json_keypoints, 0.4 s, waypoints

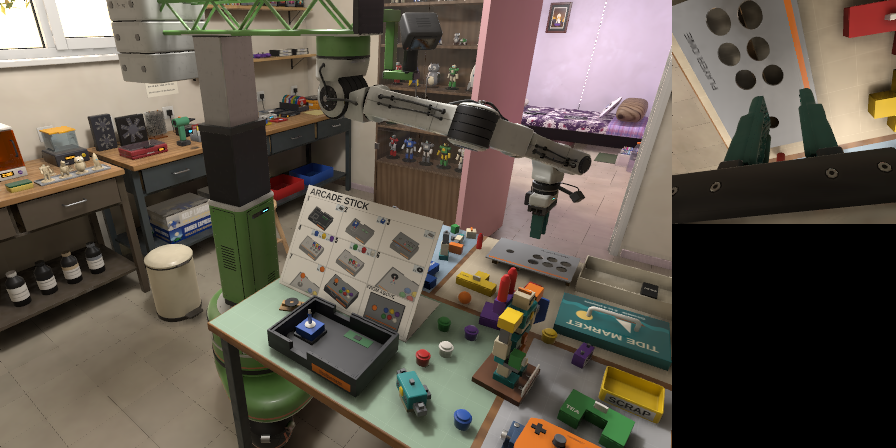R 863 205 139, 4 -1 -100, -21 -98 0, 30. Base. Camera 903 -1016 686, -46 78 -43, 86 50 -1
{"arm": {"points": [857.6, 206.8, 258.4, 868.2, 229.7, 138.4, 857.7, 180.8, 138.6]}, "base": [0.0, 0.0, 0.000]}

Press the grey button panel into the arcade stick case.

{"arm": {"points": [873.4, 245.4, 172.9, 879.3, 269.7, 53.0, 868.4, 220.9, 52.9]}}
